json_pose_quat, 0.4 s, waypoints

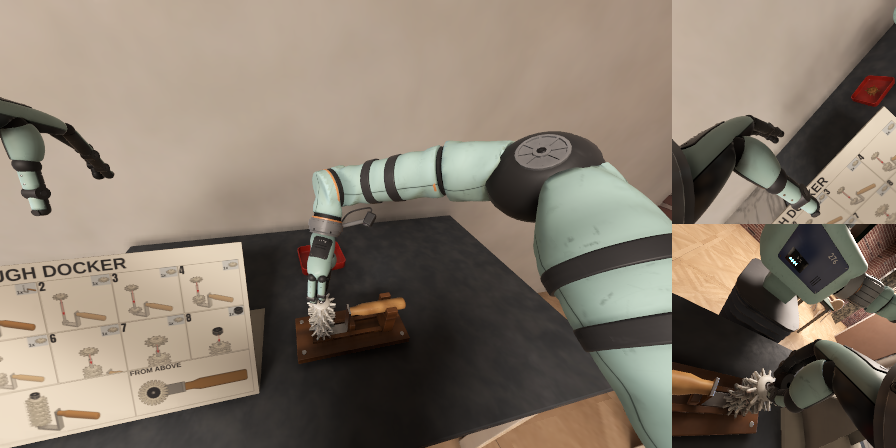R 472 -36 167, -1 0 -100, -90 43 0, 15, tips 13 27 104, 19 52 104, 6 56 105. L 490 275 396, 0 0 -100, -100 0 0, 81, tips 13 10 103, 18 -89 104, 3 -90 105. Base. Camera 186 -12 531, 81 -13 -58, -14 -99 3
{"right": {"position": [0.472, -0.036, 0.167], "rotation": [0.003, 0.532, -0.847, -0.001], "gripper": 0.015, "thumb": [0.013, 0.027, 0.104], "index": [0.019, 0.052, 0.104], "middle": [0.006, 0.056, 0.105]}, "left": {"position": [0.490, 0.275, 0.396], "rotation": [0.002, 0.708, -0.706, 0.000], "gripper": 0.081, "thumb": [0.013, 0.010, 0.103], "index": [0.018, -0.089, 0.104], "middle": [0.003, -0.090, 0.105]}, "base": [0.000, 0.000, 0.000]}

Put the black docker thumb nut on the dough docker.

{"right": {"position": [0.470, -0.037, 0.166], "gripper": 0.000, "thumb": [0.014, 0.031, 0.103], "index": [0.019, 0.051, 0.104], "middle": [0.005, 0.051, 0.104]}, "left": {"position": [0.489, 0.275, 0.396]}}
